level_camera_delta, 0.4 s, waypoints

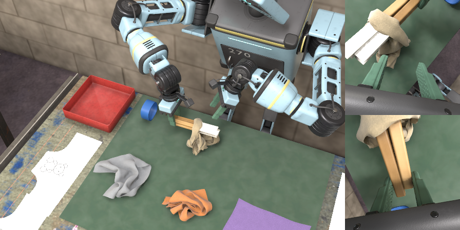R -30 1205 1029, 9 100 -3, -45 1 -89, 31. L 116 1171 1038, -44 90 -3, -7 0 100, 50. Base. Camera 2158, -3 75 66, 100 3 0

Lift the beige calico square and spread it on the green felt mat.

R500500500500500500469 L465535512499471506500 B500500500
